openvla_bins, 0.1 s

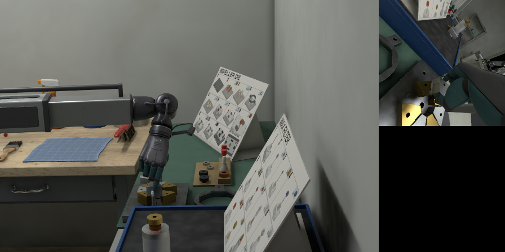R -96 168 1558, -16 94 31, -10 29 -95, 8, tips 15 34 122, 15 80 123, 7 33 70, -8 29 65, -17 31 56. Base. Camera 1573, -4 -96 -28

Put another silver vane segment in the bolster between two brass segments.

128 129 128 128 128 128 0 128 128 128 128 128 128 128 128 128 128 128 128 128 128 128 128 128 128
